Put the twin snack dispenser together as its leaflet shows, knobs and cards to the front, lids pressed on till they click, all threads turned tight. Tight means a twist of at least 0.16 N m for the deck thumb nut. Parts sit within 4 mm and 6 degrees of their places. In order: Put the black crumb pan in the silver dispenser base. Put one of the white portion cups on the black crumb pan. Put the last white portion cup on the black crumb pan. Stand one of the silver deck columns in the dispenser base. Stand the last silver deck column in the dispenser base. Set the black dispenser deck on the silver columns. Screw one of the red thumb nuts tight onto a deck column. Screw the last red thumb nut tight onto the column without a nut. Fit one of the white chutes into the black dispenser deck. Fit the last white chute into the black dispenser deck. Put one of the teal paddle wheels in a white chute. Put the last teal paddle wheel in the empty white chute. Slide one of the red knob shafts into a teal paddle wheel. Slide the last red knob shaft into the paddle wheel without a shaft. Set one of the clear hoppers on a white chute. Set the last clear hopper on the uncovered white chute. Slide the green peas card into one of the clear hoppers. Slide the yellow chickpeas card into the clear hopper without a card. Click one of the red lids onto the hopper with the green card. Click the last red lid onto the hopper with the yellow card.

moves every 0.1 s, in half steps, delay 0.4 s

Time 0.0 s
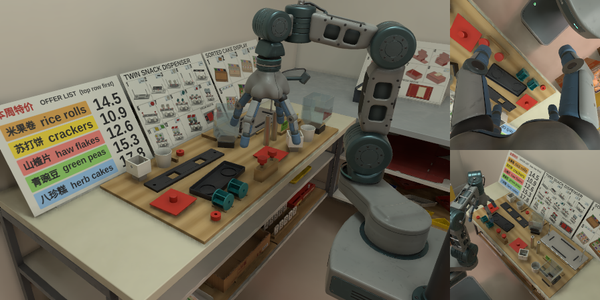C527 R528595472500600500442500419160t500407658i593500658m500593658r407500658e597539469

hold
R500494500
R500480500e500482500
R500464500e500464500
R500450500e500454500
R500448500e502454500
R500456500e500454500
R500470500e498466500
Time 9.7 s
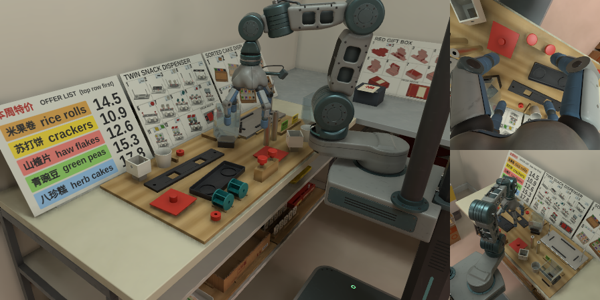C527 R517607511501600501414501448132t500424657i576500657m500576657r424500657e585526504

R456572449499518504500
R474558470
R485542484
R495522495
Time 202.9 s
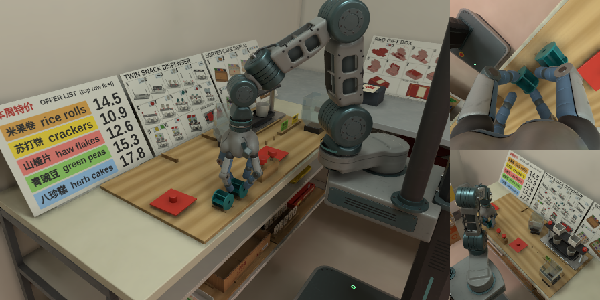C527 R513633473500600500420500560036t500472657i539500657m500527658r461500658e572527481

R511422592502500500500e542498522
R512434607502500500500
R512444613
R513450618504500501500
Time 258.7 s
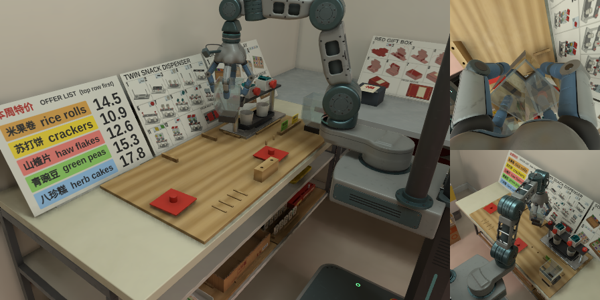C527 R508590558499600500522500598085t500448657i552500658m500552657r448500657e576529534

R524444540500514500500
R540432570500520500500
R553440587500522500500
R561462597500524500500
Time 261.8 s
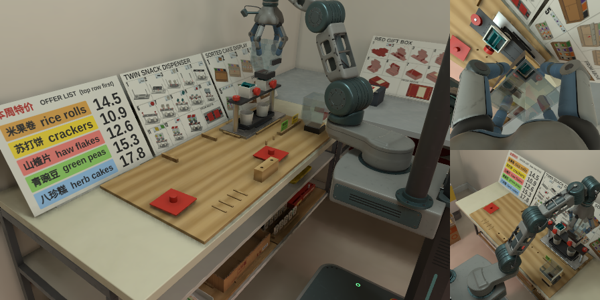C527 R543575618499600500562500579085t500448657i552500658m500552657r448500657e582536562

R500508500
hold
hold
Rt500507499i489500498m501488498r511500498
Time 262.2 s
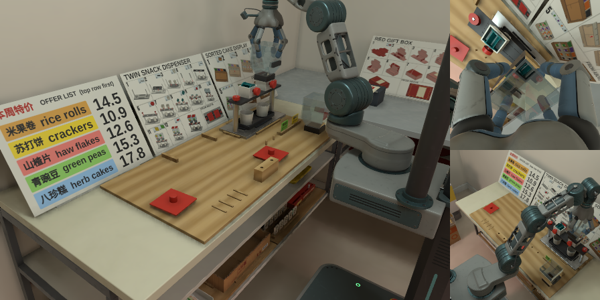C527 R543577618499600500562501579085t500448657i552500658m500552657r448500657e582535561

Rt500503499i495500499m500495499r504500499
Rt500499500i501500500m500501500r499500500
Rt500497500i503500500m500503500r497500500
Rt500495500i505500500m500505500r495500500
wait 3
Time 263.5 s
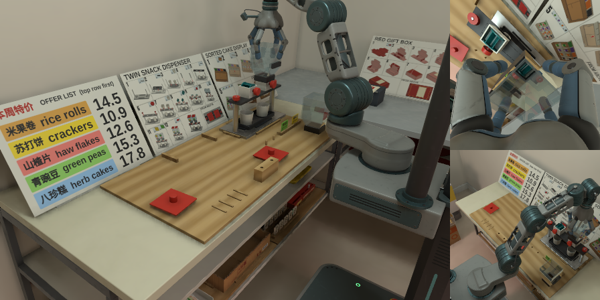C527 R543577618499600500562500579096t500443657i558500657m500558657r443500657e582535561

R515426489516490510500
R531432478511480505500
R557458463501466494500
R576490451491452484500
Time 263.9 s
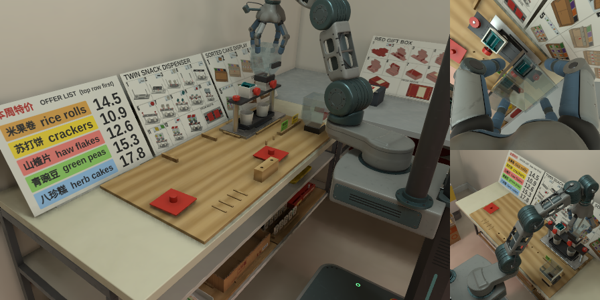C527 R543567618493599510562497579107t500437657i563500657m500563657r438500657e585532557

R582514450486444481500
R582528452483440482500e560488476
R580542454487438485500
R581550458490436490500
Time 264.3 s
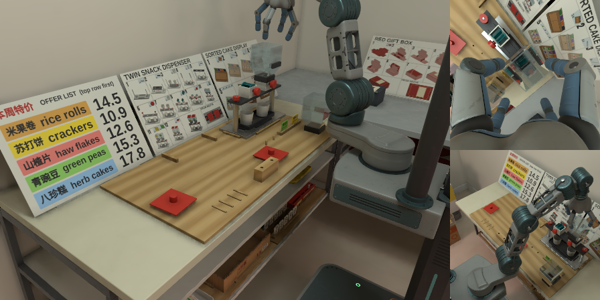C527 R552556612490599513546493589107t500437657i563500657m500563657r437500657e594528551

R578554462495436495500
R575558465497436497500
R570568470498436500500
R563578473498436500500
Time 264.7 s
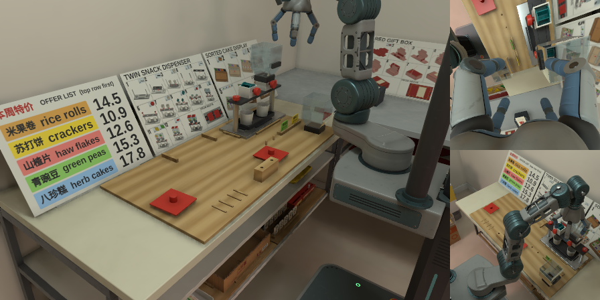C527 R570563602499600502502498600107t500437657i563500657m500563657r437500657e608526543

R552590477498436500500
R543598481500438500500
R530596486500450500500
R518586492500464498500
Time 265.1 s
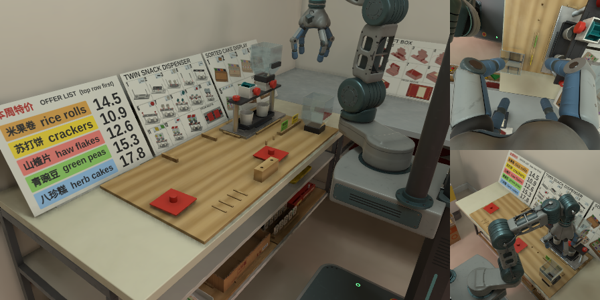C527 R585577595500600501455499590108t500437657i563500657m500563657r437500657e622527532

R509568496500480498500
R504548499
R500524498
hold
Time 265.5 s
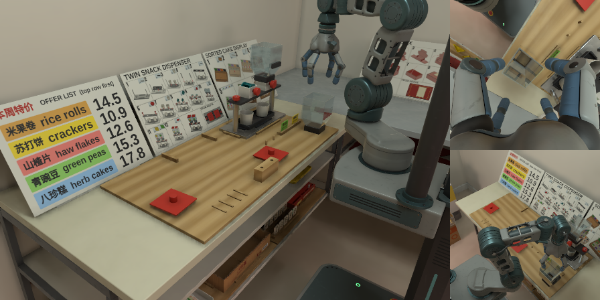C527 R593597591500600500423500564108t500437657i563500657m500563657r437500657e629528528

hold
hold
hold
hold
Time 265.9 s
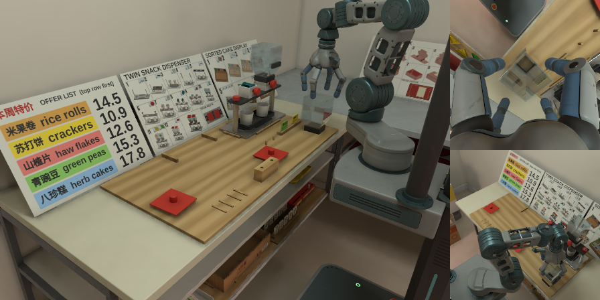C527 R594606591500600500420500560108t500437657i563500657m500563657r437500657e629528529

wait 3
R500514502
R502528502
R502532502
R500526500
R500514498
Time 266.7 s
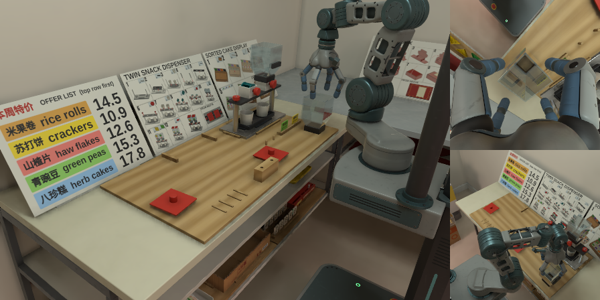C527 R594606591500600500420500560108t500437657i563500657m500563657r437500657e629527529

hold
R500500500
hold
Rt500507500i494500500m500494500r506500500
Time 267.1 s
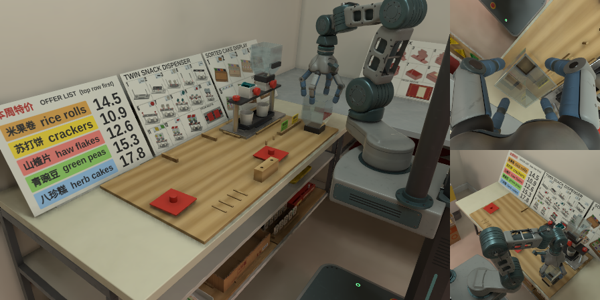C527 R594612591501600500420500560108t500437657i563500657m500563657r437500657e628527530

Rt500513500i488500500m500488500r512500500
Rt500513500i488500500m500488500r512500500
Rt500512500i488500500m500488500r512500500
Rt500500501i499500500m500499500r501500500
Rt500503499i494500499m500494499r504500499
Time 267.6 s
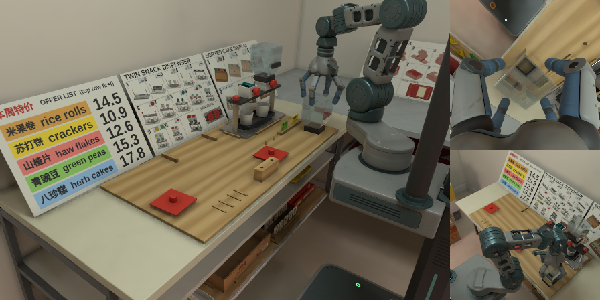C527 R594612591500600500420500560102t500440657i561500658m500561657r439500657e628527530

Rt500507498i488500498m500488498r510500498
Rt500510498i485500498m500485498r514500498
Ri486500498m500486498r513500498
hold
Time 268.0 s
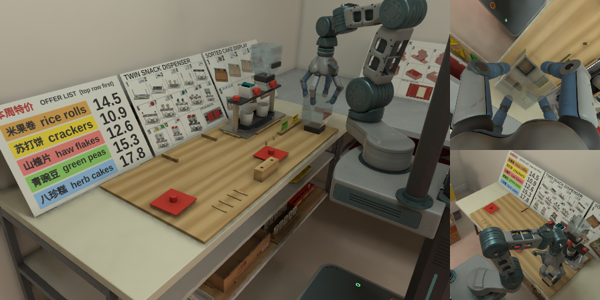C527 R594612591500600500420500560085t500449657i553500657m500553657r449500657e628527530

hold
R496478499500502500500
R488452499500506500500
R468430495500522500500
R447418490500540500500
R429412489500556500500
R417412486498564500500
R413418485498566500500
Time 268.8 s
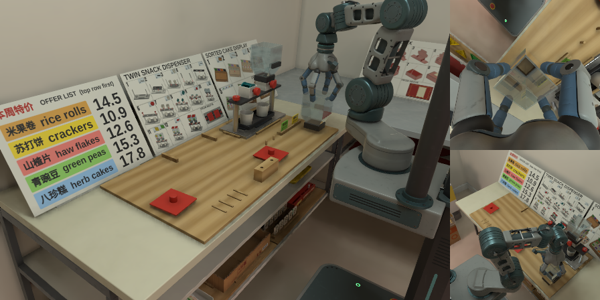C527 R592606591500600500422500563085t500449657i553500657m500553657r449500657e627528529

R413424485500566500500
R413428487500568500500
R412430491500568500500
R406432498500568500500
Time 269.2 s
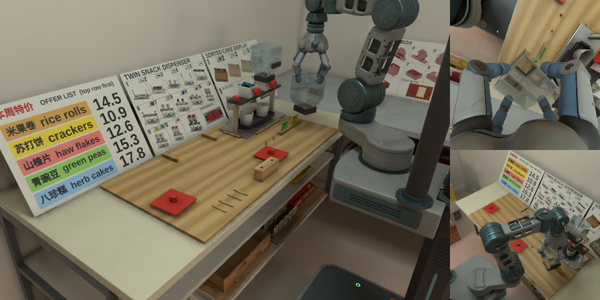C527 R577587588500600500455500589085t500449657i553500657m500553657r449500657e617527530

R401436503502568500500
R395444514503566505500
R392454526505562507500
R399474533506552510500
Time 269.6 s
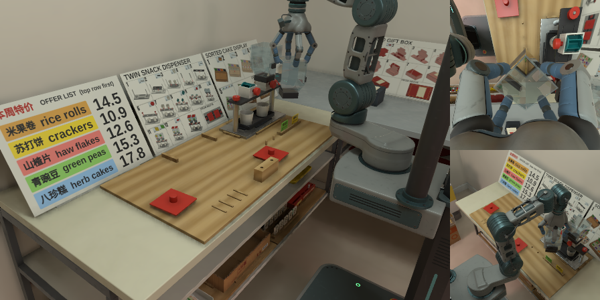C527 R558572586500600500503500600085t500449657i553500657m500553657r449500657e602526535

R410496536505540507500
R439516528498522500500
R466530517492506492500
R486524507493500492500
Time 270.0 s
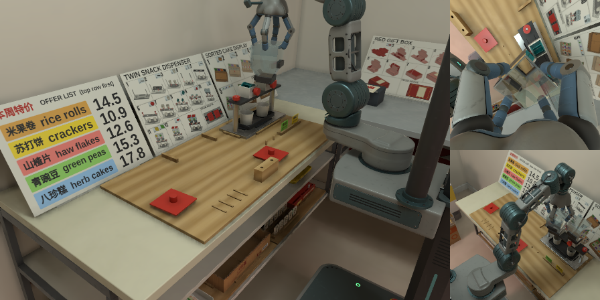C527 R537560589498600502548499588085t500449657i553500657m500553657r449500657e582529544

hold
hold
hold
hold
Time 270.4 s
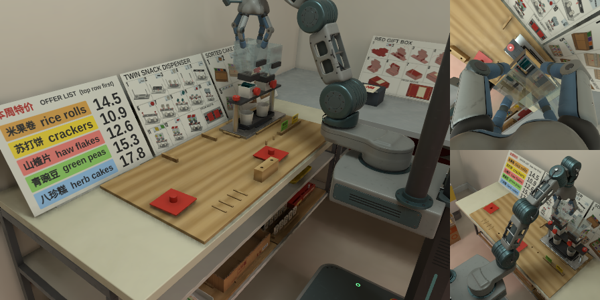C527 R525564594500600500560500580085t500449657i553500657m500553657r449500657e571536552

hold
hold
hold
hold
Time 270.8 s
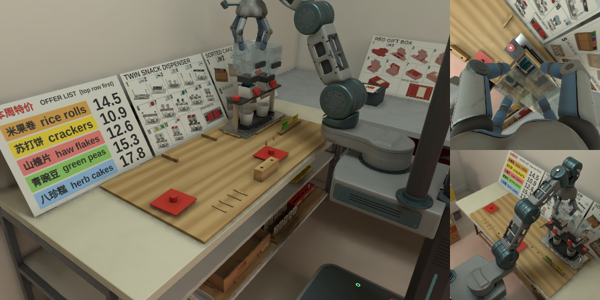C527 R525564594501600500560500580085t500449657i553500657m500553657r449500657e571535552

R502502500
R502506498
R502508498
R500508498
R500508500
R500508500
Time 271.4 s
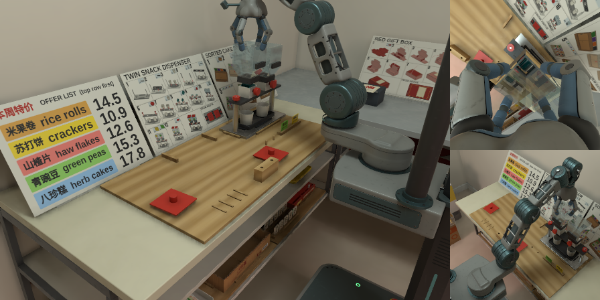C527 R525565594501600500560500580085t500449657i553500657m500553657r449500657e571535551

R500510500
R500510500
R500510500
R500508500
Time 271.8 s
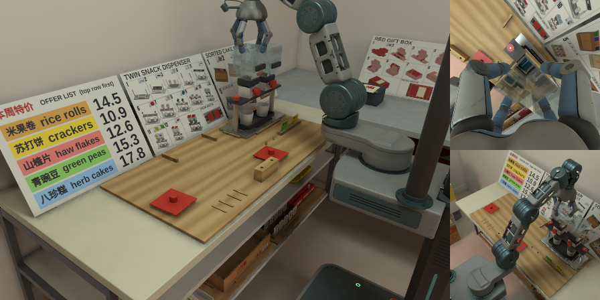C527 R525567594501600500560500580085t500449657i553500657m500553657r449500657e572534550

R500506500
R500502500
hold
hold
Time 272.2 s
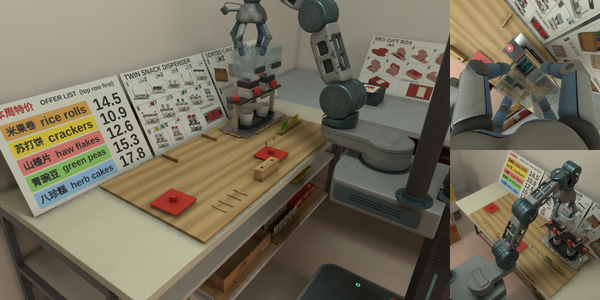C527 R525570594501600500560500580085t500449657i553500657m500553657r449500657e573533549

Rt500504499i493500499m501493499r506500499
Rt500499500i501500500m500500501r501500500
Rt500498500i502500500m500502500r498500500
Rt500496500i504500500m500504500r496500500
R500502500t500496500i504500500m500504500r495500500
Rm500503500
Rt500497500
hold
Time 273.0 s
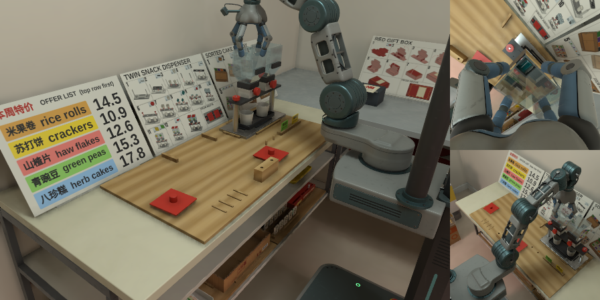C527 R525570594501600500560500580090t500447657i555500657m500555658r447500657e573533549

Rr499500500
hold
Rt500500501
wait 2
R500486500502500502500
R500472500503500505500
R502468498505500505500
R502472498505500505500
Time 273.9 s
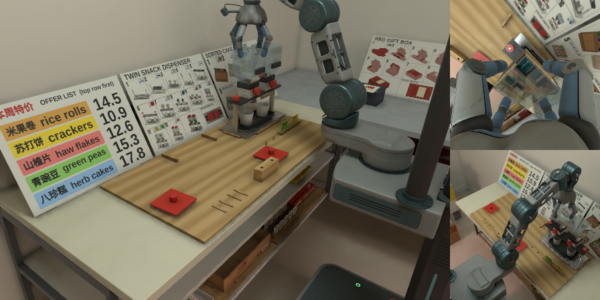C527 R525570594501600500560500580097t500442658i558500657m500558658r443500657e574533549

R500482500
hold
hold
hold
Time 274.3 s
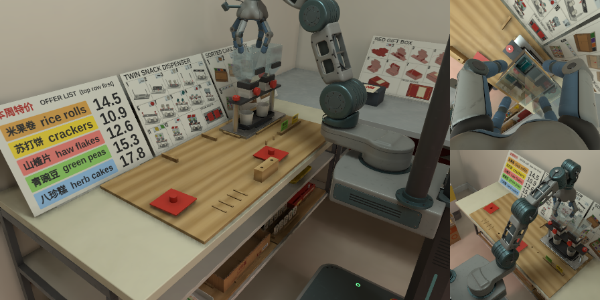C527 R525565594498600502560500580097t500442658i558500657m500558658r443500657e574533548

Rt500509500i506500500m500494500r505500500
Ri505500500r502500501
Rt500509500i506500500m500494500r502500501
Rt500508500i506500500m500494500r506500500
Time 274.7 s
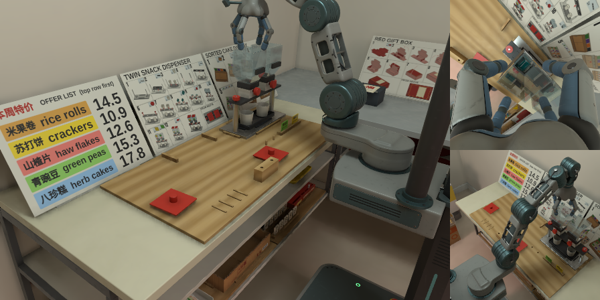C527 R525563594497600503560500580097t500442658i558500657m500558658r443500657e574533549

Rt500507500i506500500m500495500
Rt500506500i506500500m500495500r506500500
Ri506500499m500495499r506500499
Ri506500499m500495500r506500499
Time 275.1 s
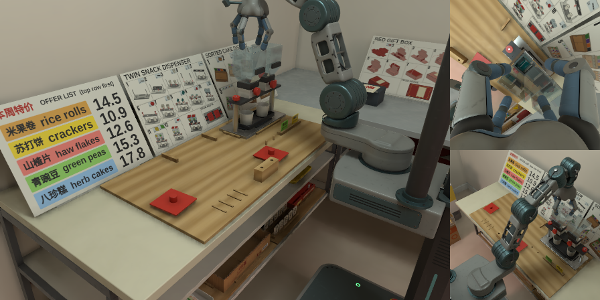C527 R525563594497600503560500580080t500453658i564500658m500552658r446500658e574533549

Ri506500499m500495500r506500499
Ri506500499m500496500r506500499
Ri506500499m500497500r506500499
Ri506500499m500498500r506500499
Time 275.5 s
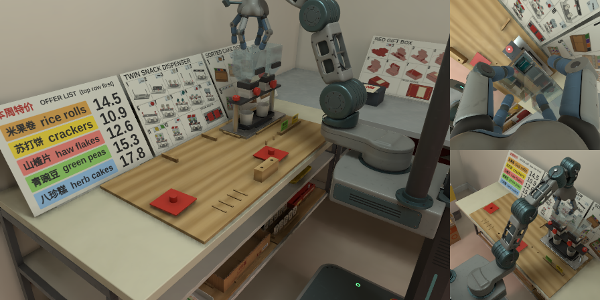C527 R525563594497600503560500580068t500459658i571500657m500546657r453500657e574533549

R502498498i506500499r506500499
R517492489500494500500i506500499r506500499
R534486477502486500500i506500499r506500499
R550486470504470501500i506500498r506500498
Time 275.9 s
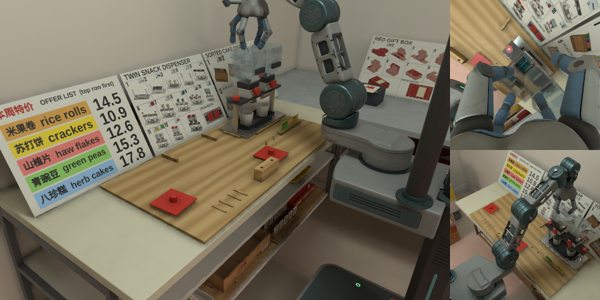C527 R525563594497600503560500580064t500459658i578500656m500542658r460500656e574533549

R557490465504454499500i506500498r506500498e570476462
R561496466504442499500i506500498r506500498e577480464
R566498469506436499500i506500498r506500498e577486464
R567498476507434497500i506500498r506500498e574492469
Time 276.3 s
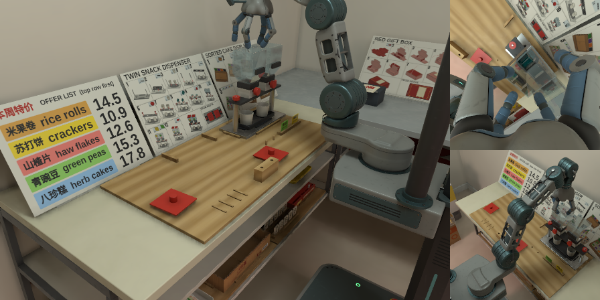C527 R531561590496600504550498587064t500459658i585500655m500541658r467500655e581529543

R565498483507434497500i506500498r506500498
R564504496505434497500i506500498r506500498
R560510505505434497500i506500498r506500498
R547528508507434497500i506500498r506500498
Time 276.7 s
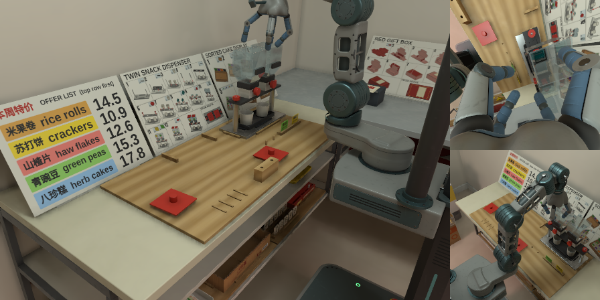C527 R545561583494600507506493600064t500459658i591500652m500541658r473500652e598526535

R531546507507434497500i505500498r505500498
R520556504507434497500i505500498r505500497
R514558503507434497500i504500498r505500497
R512558503506434499500i503500499r505500497
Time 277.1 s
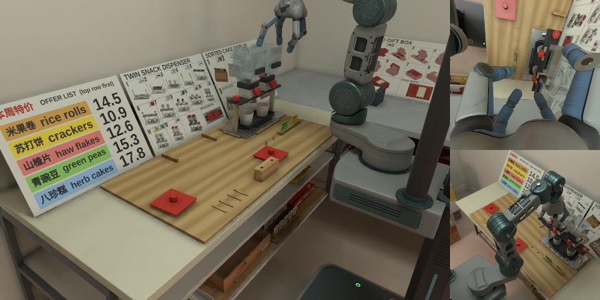C527 R557564584492599509458488590064t500459658i598500650m500541658r480500650e612526533

R508560502506432501500i503500499r505500497
R508560502506432501500r505500497
R506560501508434500500i502500499r505500497
R504562501511434498500i502500499r505500497
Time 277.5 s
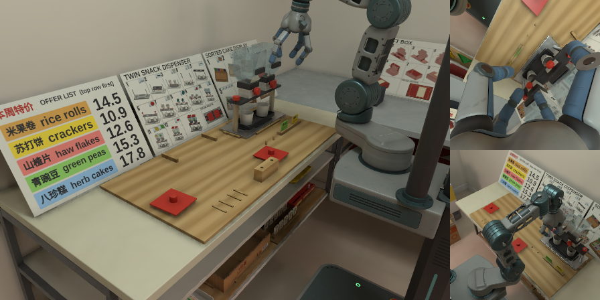C527 R561576584489599509420486559063t500459658i603500648m500541658r486500647e620527532

R504562499513434497500i502500499r505500497
R504562499515436497500r505500497
R504564501517436496500r505500497
R502566500518434494500i502500499r505500496
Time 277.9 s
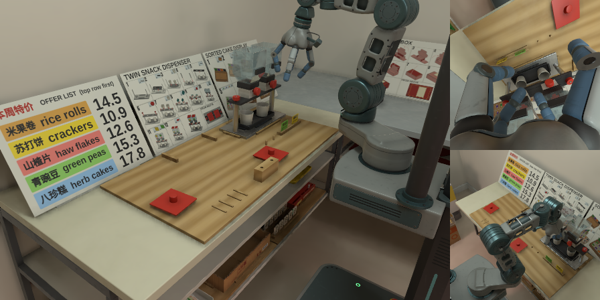C527 R562589585485598508402484512063t500459658i605500648m500541658r491500644e624527530

R502568500516434493500r505500496
R502570500515436495500r505500496
R502574498515438495500i502500499r504500496
R502574498513446495500r504500496
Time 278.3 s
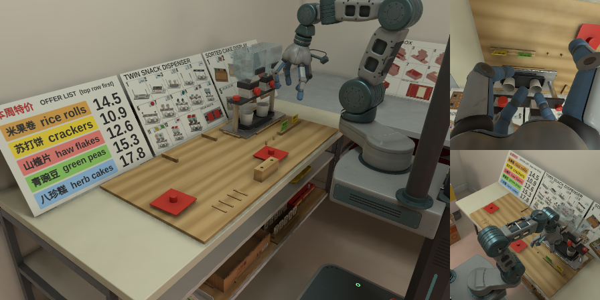C527 R562604585483598512408488463063t500459658i606500647m500541658r497500640e626528530

R502570500511460496500i502500499r504500496
R502560500506478499500i502500499r504500496
R500548500r504500496e488496528
R500526498i502500499r504500496
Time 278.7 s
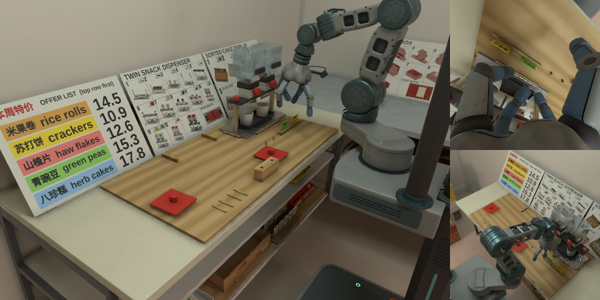C527 R563619585481597514433498426063t500459658i607500647m500541658r502500636e625527534

R500508500i502500499r504500496
Rr504500496
Ri502500499r504500496
Ri502500499r504500496
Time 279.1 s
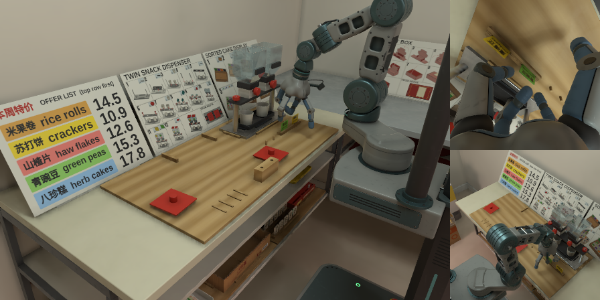C527 R563630585481597514441500420063t500459658i608500646m500541658r506500631e623526538

Rr504500496
Ri502500499r503500495
Ri502500499r503500495
Rr503500495
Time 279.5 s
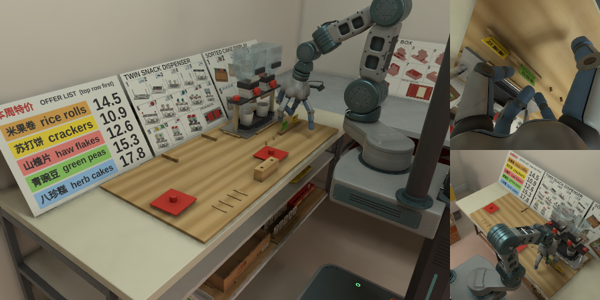C527 R563629585480597514440500420063t500459658i610500646m500541658r511500627e623526538

Ri502500499r503500495
Ri502500499r503500495
Ri502500499r503500495
R500502500i504500498r506500489
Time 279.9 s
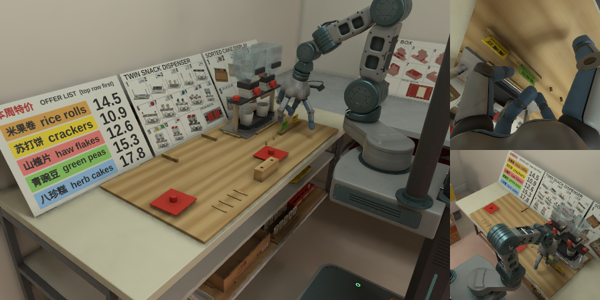C527 R563629585480597514440500420063t500459658i612500645m500541658r515500622e623526538

R500514500i504500498r506500489
R500528502i504500498r505500489e489498524
R500530500i504500497r503500490e490498528
R500526500i505500497r501500492e489500520
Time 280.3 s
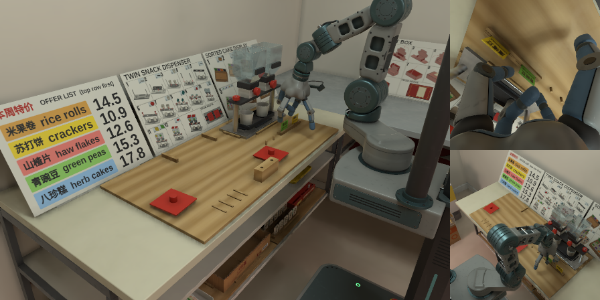C527 R563630585480597515440500420063t500459658i614500644m500541658r519500615e623526538

R500514498i505500497r500500494
Ri504500497r500500496
Ri505500496
hold
